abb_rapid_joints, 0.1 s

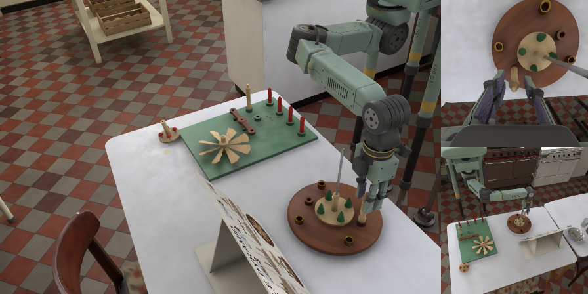R joints -3 104 -92 82 -77 90 -87, 648 408 120, 2 0 -100, -16 -99 0, 36. Torso joints 614. Base. Camera 1193 845 846, -30 -71 -64, -89 46 -9
MoveAbsJ [-2.9,103.9,-92.2,81.6,-76.8,89.7,-86.6], vmax, fine, tool0;
g_MoveTo 36.2;
Set_torso [614.4];
Set_base [0.0,0.0,0.0];

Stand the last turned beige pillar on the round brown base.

MoveAbsJ [-3.0,106.1,-90.3,80.4,-75.0,92.1,-87.2], vmax, fine, tool0;
